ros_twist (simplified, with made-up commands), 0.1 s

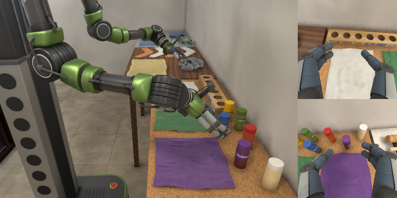R 601 -302 992, 76 -4 -65, -5 -100 1, 70, tips 0 -44 145, 12 43 147, -12 43 147. L 607 369 992, 76 -5 -65, -8 -100 -1, 69, tips 0 43 146, 12 -43 146, -12 -43 146. Base. Camera 378 -862 1369, 1 89 -45, 100 -3 -2

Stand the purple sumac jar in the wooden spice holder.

right_twist: {linear: {x: 0.000, y: 0.000, z: 0.000}, angular: {x: 0.03, y: -0.01, z: -0.03}}
right_gripper: {position: 0.071}
right_thumb: {thumb_x: 0.000, thumb_y: 0.000, thumb_z: 0.000}
right_index: {index_x: 0.000, index_y: 0.000, index_z: 0.000}
right_middle: {middle_x: 0.000, middle_y: 0.000, middle_z: 0.000}
left_twist: {linear: {x: 0.000, y: 0.000, z: 0.000}, angular: {x: 0.00, y: 0.00, z: 0.00}}
left_gripper: {position: 0.070}
left_thumb: {thumb_x: 0.000, thumb_y: 0.000, thumb_z: 0.000}
left_index: {index_x: 0.000, index_y: 0.000, index_z: 0.000}
left_middle: {middle_x: 0.000, middle_y: 0.000, middle_z: 0.000}
cmd_vel: {linear: {x: 0.000, y: 0.000}, angular: {z: 0.00}}
